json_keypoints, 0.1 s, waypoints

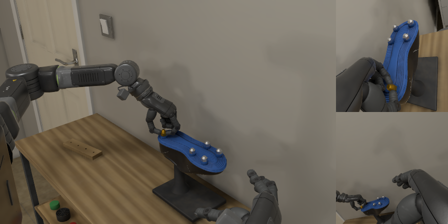R 462 -98 356, -21 95 -22, 93 27 25, 96, tips 15 -12 123, 21 106 124, 4 106 125, -13 107 122, -28 104 102. L 463 421 204, 0 -1 -100, -89 46 0, 3, tips 18 -33 106, 18 -60 107, 7 -43 71, -10 -41 63, -21 -39 57. Base. Camera 246 -622 785, 20 88 -43, 97 -24 -6
{"right": {"points": [487.5, -212.5, 382.7, 408.0, -113.7, 341.7, 516.1, -82.9, 370.6], "thumb": [15.0, -12.0, 123.1], "index": [21.1, 105.7, 124.2], "middle": [4.0, 106.3, 125.3], "ring": [-12.5, 106.7, 121.6], "little": [-28.1, 104.4, 102.2]}, "left": {"points": [463.6, 421.5, 323.7, 453.1, 426.3, 203.7, 473.8, 415.5, 203.7], "thumb": [17.9, -33.3, 105.8], "index": [18.2, -60.1, 107.1], "middle": [6.6, -43.2, 71.2], "ring": [-9.6, -40.5, 62.9], "little": [-21.2, -39.5, 56.6]}, "base": [0.0, 0.0, 0.000]}

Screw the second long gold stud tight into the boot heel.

{"right": {"points": [488.2, -212.7, 382.1, 408.8, -113.7, 341.3, 516.9, -83.1, 370.3]}, "left": {"points": [464.4, 420.8, 322.9, 457.5, 427.8, 202.9, 470.5, 412.6, 202.9], "thumb": [18.9, -42.2, 102.6], "index": [20.2, -52.2, 103.9], "middle": [6.6, -43.2, 68.8], "ring": [-9.7, -40.6, 60.5], "little": [-20.2, -40.5, 54.7]}, "base": [-0.6, 0.0, 0.000]}
